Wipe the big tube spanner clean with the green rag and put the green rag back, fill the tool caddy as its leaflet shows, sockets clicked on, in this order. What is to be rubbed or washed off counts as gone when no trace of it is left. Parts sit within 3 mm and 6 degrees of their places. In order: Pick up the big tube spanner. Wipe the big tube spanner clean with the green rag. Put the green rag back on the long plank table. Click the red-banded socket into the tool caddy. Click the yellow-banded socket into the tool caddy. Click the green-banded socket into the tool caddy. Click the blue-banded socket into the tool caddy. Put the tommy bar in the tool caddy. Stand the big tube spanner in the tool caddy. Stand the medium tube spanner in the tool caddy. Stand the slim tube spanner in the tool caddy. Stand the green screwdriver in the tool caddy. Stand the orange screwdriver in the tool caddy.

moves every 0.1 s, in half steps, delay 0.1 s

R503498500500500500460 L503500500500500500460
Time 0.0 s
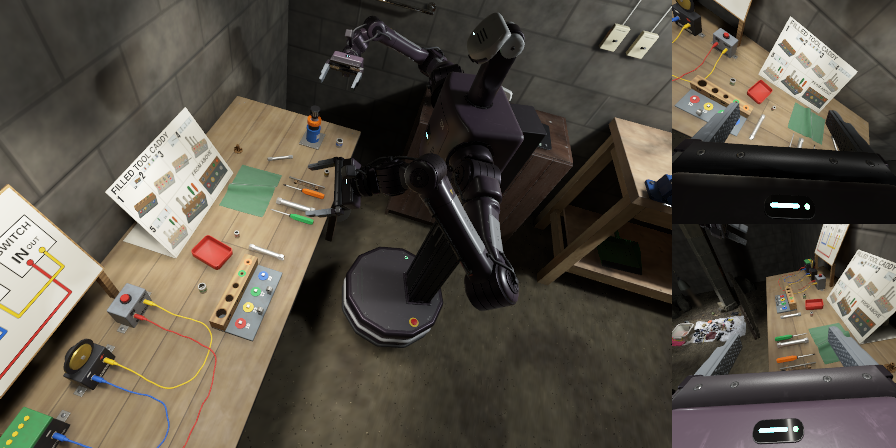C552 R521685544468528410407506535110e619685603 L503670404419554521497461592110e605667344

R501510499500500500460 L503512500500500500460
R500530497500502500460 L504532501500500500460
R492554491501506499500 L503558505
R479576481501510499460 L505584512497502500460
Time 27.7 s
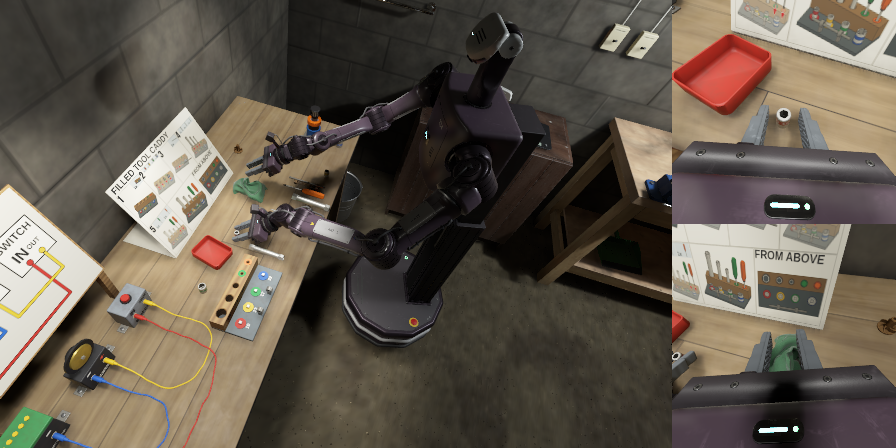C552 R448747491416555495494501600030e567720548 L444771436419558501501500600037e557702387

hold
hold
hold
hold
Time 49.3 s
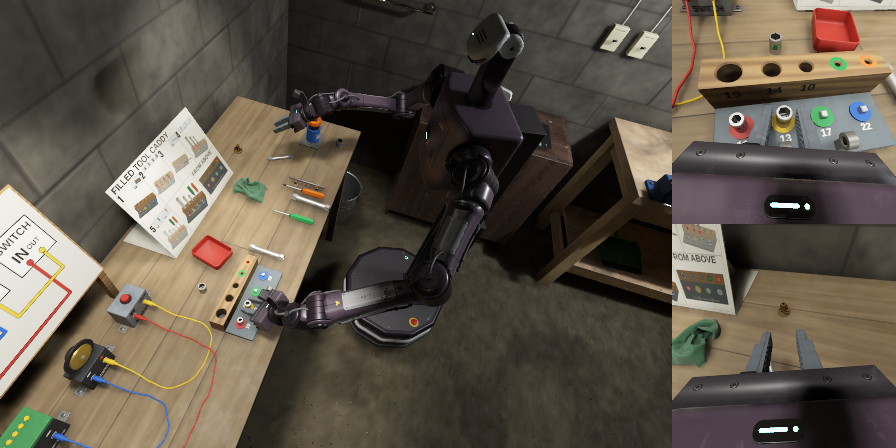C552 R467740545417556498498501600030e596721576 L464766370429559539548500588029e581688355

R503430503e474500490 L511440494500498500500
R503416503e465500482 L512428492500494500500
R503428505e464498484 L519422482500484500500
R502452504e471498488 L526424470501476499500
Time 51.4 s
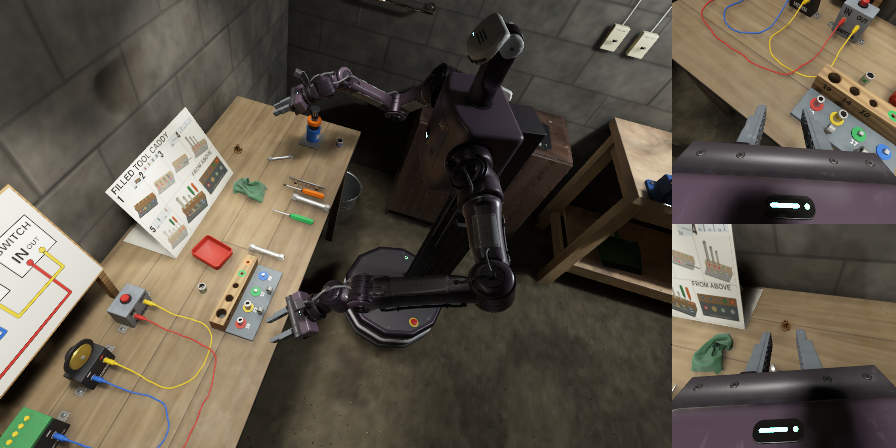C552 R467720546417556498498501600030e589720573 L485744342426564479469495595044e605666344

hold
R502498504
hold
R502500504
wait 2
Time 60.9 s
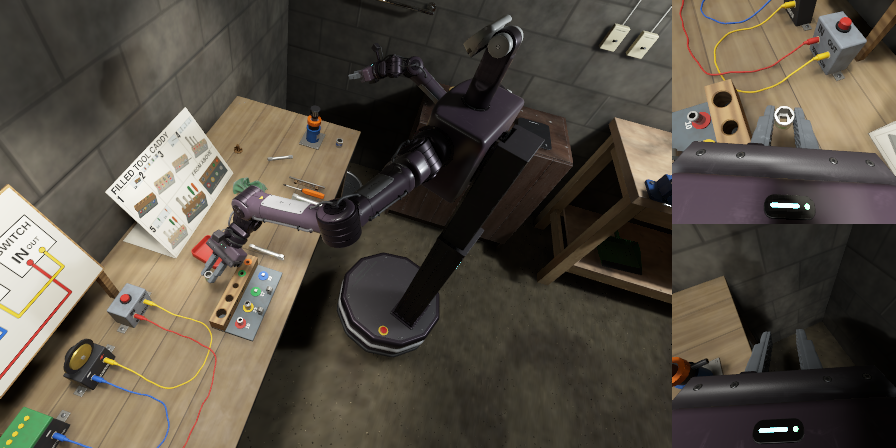C552 R543720622435556551562501579030e655720566 L436749381448566446428500569023e523666378

L536490502500536500500
L536492502500536500500e541438478
L537492501500536500500
L537492503501536501500
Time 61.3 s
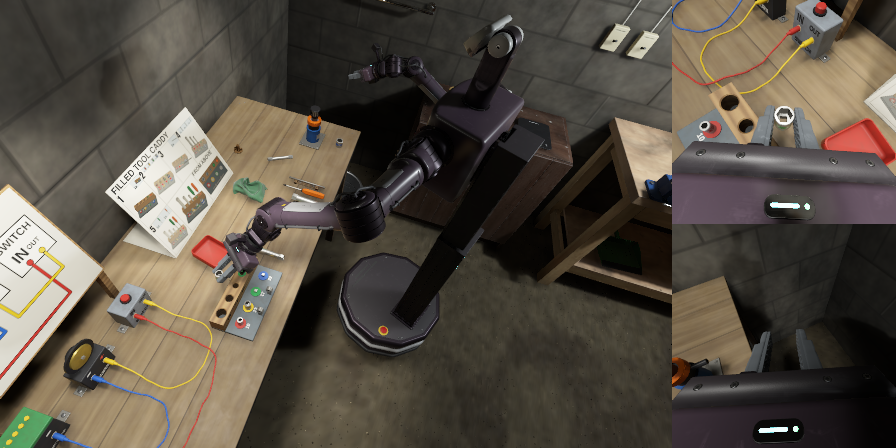C552 R543720622435556551562501579030e654720566 L443748381436567462449500586023e532650371

L538496502500538500500
L537498503500538500500
L537500503501536501500
L537502503501536501500
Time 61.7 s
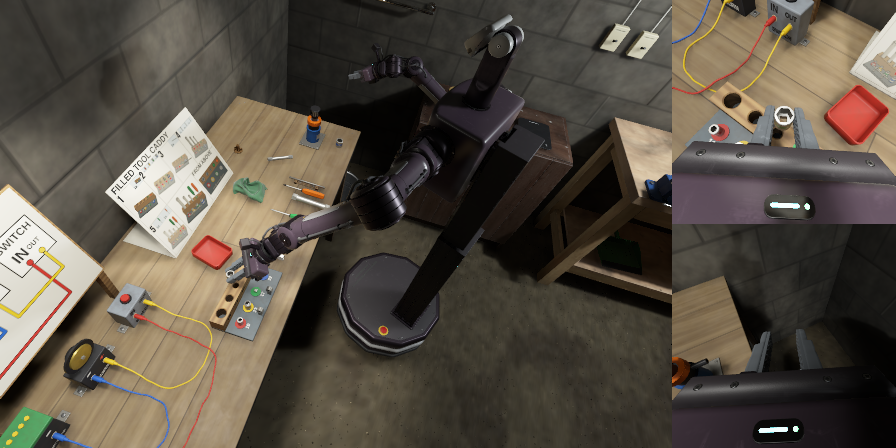C552 R543720622435556551562501579030e655720566 L451747382428567481475500597023e539638370

L537506503500536500500
L538508502500536500500
L538512502501536501500
L538518502501536501500
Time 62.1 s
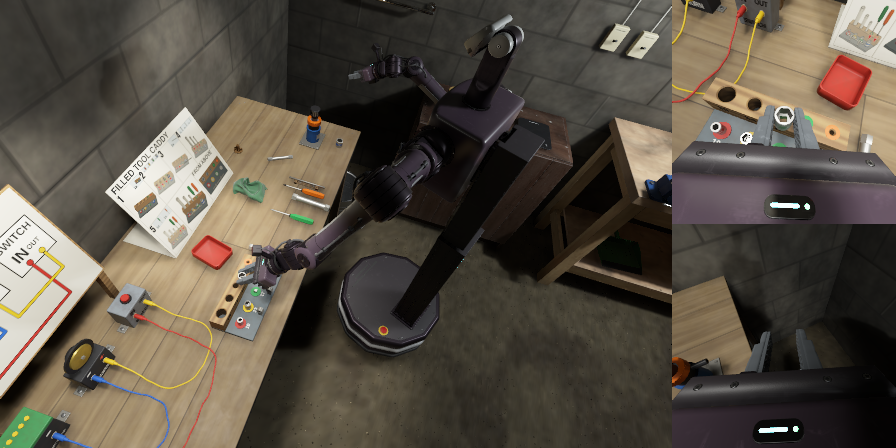C552 R543720622435556551562501579030e654720566 L459749382426567501502500600023e540632372

L540530503500536500500
L536538502499532501500
L524540503501522501500
L514536502501512501500
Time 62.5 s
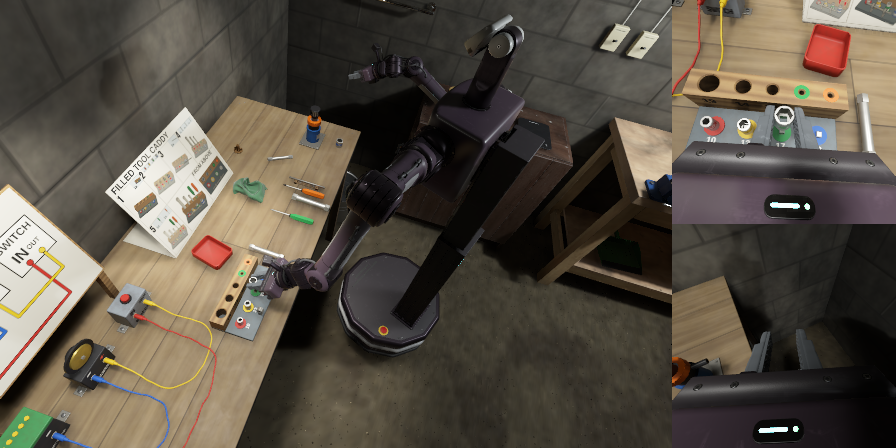C552 R543720622435556551562501579030e654720566 L467757383428567520527500596023e536636372

L507520501
L504504501
hold
hold
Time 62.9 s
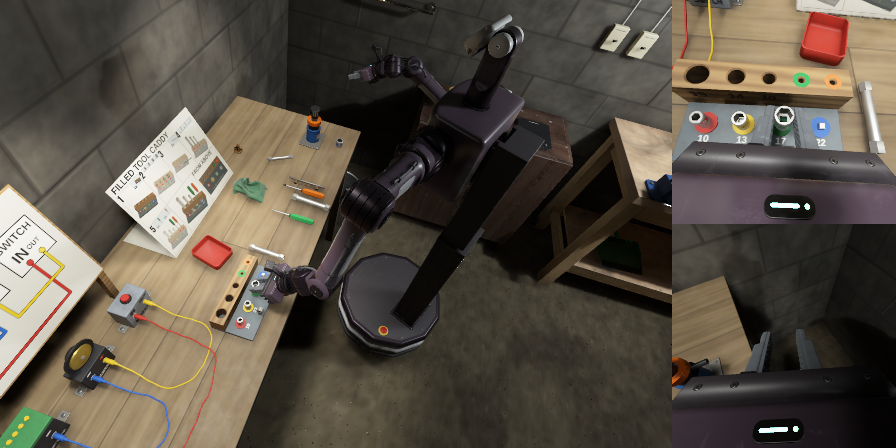C552 R543720622435556551562501579030e654720566 L468761383429566523530500595023e534641372

L503504497
L501512496499498499500
L501516499
L501512501
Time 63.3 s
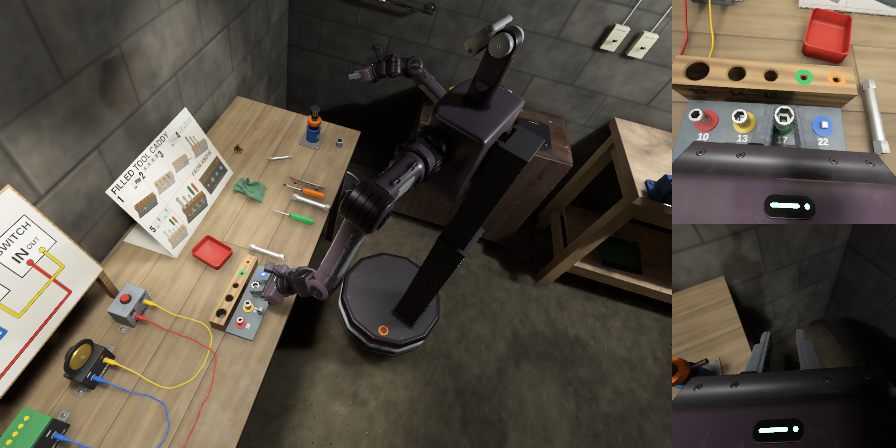C552 R543720622435556551562501579030e654720566 L468763383429567522530500596023e534643372

L503512500
L504516498
L504520498
L504522498500500497500
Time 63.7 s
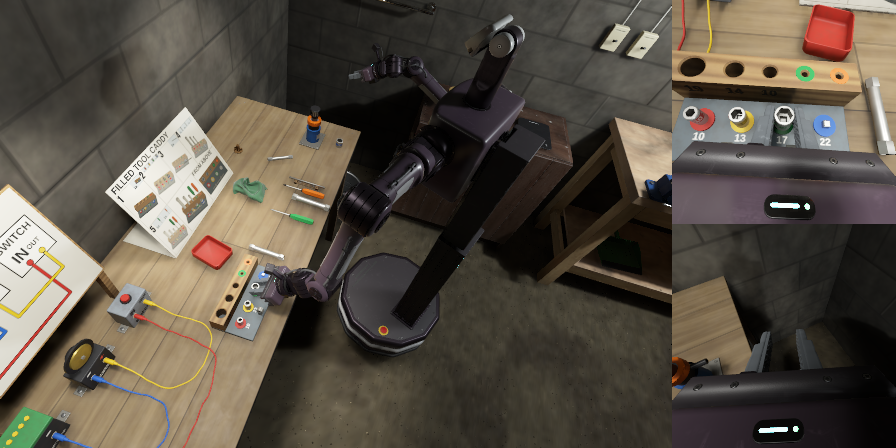C552 R543720622435556551562501579030e654720566 L467765383428566522530501596023e533645372

L504522498
hold
hold
L504504498
L506496500
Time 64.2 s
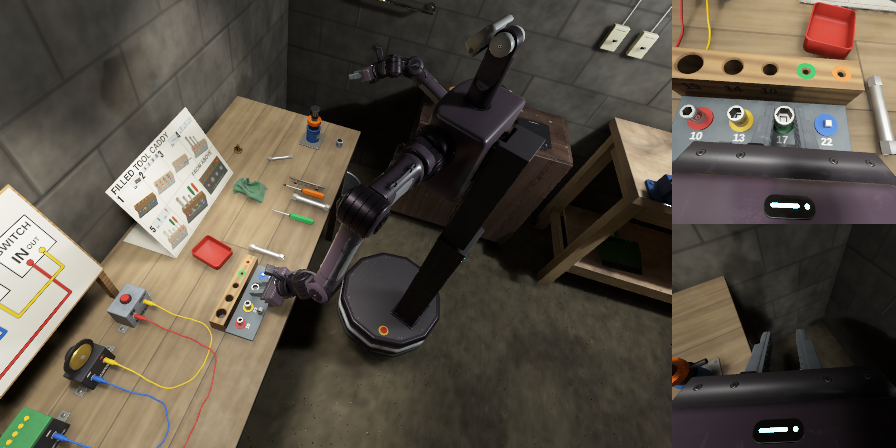C552 R543720622435556551562501579030e654720566 L467766383428566522529500596023e532647372

hold
L506494500
hold
hold
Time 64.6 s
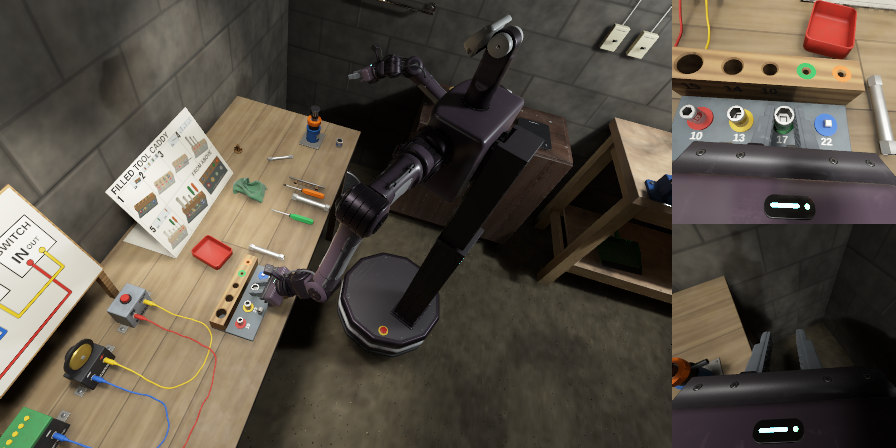C552 R543720622435556551562501579030e654720566 L467766383429567522530500596023e532646372

L504496498
L504498498500500500510
hold
hold
hold
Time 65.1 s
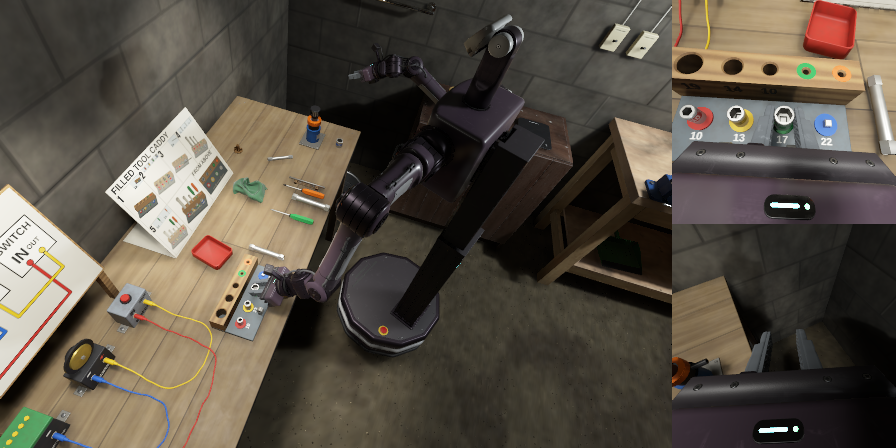C552 R543720622435556551562501579030e655720566 L467766383429567522530500596023e532646372

hold
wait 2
L501498501
hold
hold
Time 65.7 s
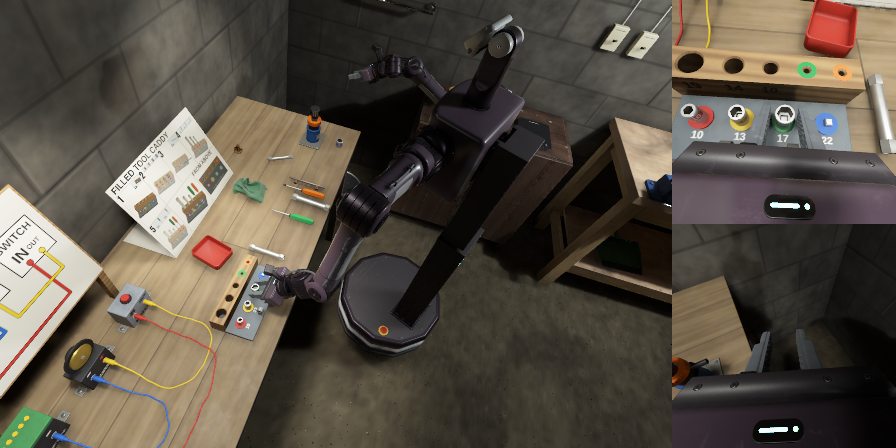C552 R543720622435556551562501579030e654720566 L468766383429567522530500596033e532646372

L506478500
L510456501500500500517
L513442506500502500500
L517440520501504501500e530446502
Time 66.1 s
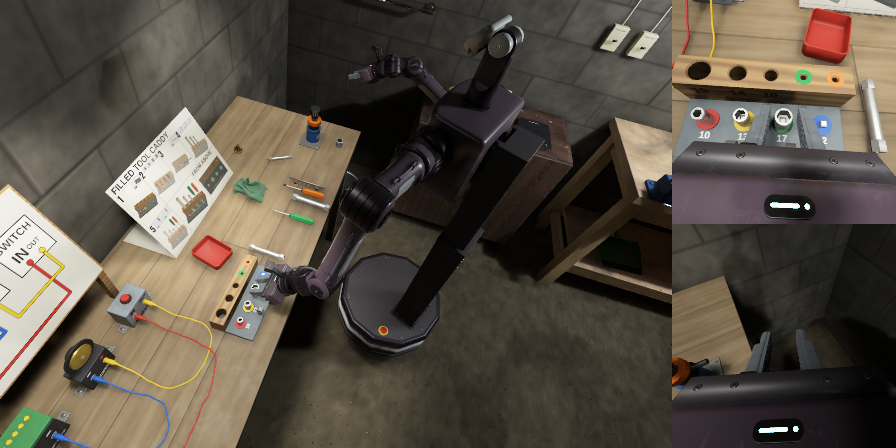C552 R543720622435556551562501579030e654720566 L469760383429567522530500596033e534641372

L527448551501510501500e526454504
L536460583501516501500
L539472598501520501500
L539480604501520501500
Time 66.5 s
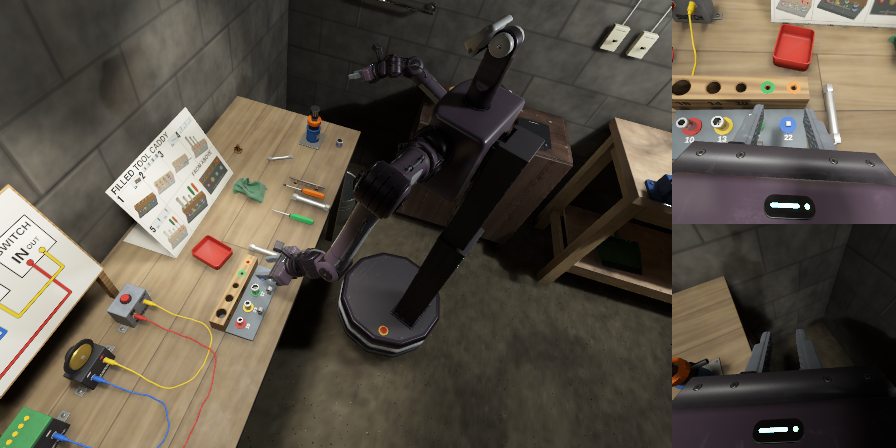C552 R543720622435556551562501579030e654720566 L475750396431567528538500593050e539631373

L542486604501520501500
L543490602501520501500
L542492604501520501500
L542494604501520501500
